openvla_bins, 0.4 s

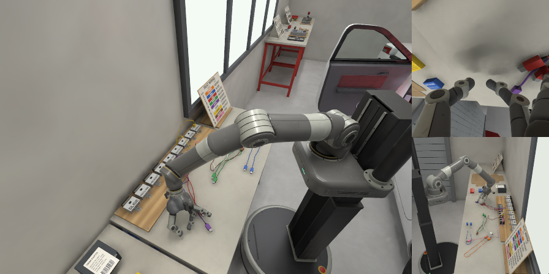R -96 408 913, 15 95 26, 75 -28 60, 24, tips 0 -25 176, 30 126 156, 0 23 178, -30 125 157. Base. Camera 951, -1 -76 -65

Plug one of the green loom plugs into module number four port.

139 132 124 128 128 128 40 128 128 128 128 128 128 128 128 128 128 128 128 128 128 128
